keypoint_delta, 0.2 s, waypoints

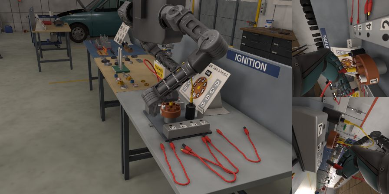R 109 550 1448, -89 25 -37, 34 -17 -93, 10, tips 15 35 124, 21 60 125, 4 60 125, -13 57 122. L 137 524 1227, -1 41 91, -98 16 -8, 10, tips 15 -33 124, 21 -58 126, 4 -58 125, -12 -52 122. Base. Camera 1500, 1 39 92, 100 -2 0

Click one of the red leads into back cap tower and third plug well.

R504509495507480467505486487t502520492i500488495m500494498r500499499 L529513498514464514495470510t501485495i500511496m500506497r500499500 B500500500
